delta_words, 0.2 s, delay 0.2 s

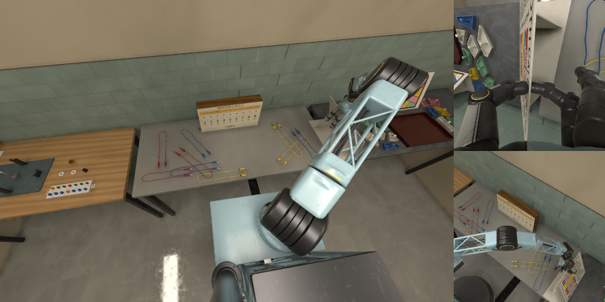R 797 814 771, 32 94 5, -93 33 -16, 0, tips 0 -13 157, 30 96 176, 0 8 160, -30 94 176. Base. Camera 1067, 0 85 53, 100 0 0

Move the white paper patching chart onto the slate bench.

R left 10 down 6 near 2 tipright 1t500504498i500500500m500492495r500501500
